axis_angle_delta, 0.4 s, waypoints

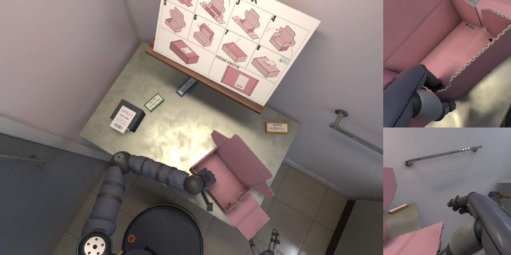R 460 -263 39, 73 54 -42, 68 -59 42, 96, tips 15 -12 123, 21 106 124, 4 106 126, -13 107 122, -28 105 102. L 462 67 44, -32 7 -94, -89 33 32, 0, tips 15 -40 125, 18 -53 125, 5 -51 124, -13 -49 122, -28 -51 110. Base. Camera 434 114 1231, 17 13 -98, 63 -78 0

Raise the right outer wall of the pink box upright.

right position: 0.1 0.5 1.5; rotation: 0.67 0.72 0.19 3.1; thumb: 0.0 0.0 0.0; index: 0.0 0.0 -0.1; middle: 0.0 0.0 0.0; ring: 0.0 0.0 0.0; little: 0.0 0.0 0.0
left position: -0.7 0.0 -3.3; rotation: -0.15 -0.99 0.00 11.0; thumb: 0.2 -2.2 -1.0; index: 0.1 1.5 -0.7; middle: -0.1 0.3 -0.1; ring: 0.1 0.2 -0.1; little: 0.0 0.0 0.0
